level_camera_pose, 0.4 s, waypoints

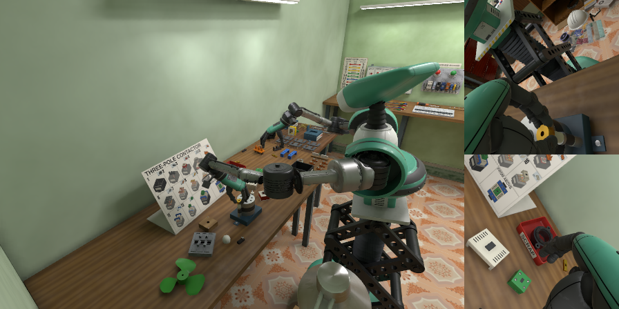R 198 570 1241, 0 100 1, -99 0 12, 88, tips 15 -5 125, 24 98 125, 7 98 126, -10 40 66, -21 39 59. L 4 661 884, 11 98 16, -97 7 24, 13, tips 18 -32 123, 23 -57 124, 8 -62 126, -10 -43 56, -22 -42 51. Base. Camera 1578, -2 44 90, 100 4 0
R550642560500600501401500512088t500500500i500500500m500500500r500500500l500500500 L501665471511598516403507524013t500500500i500500500m500500500r500500500l500500500 B500500500

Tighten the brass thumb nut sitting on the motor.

R549643560500600501401500512088t500499500l500500499 L501665472512598515410504543001t492478491i498511495m497521489
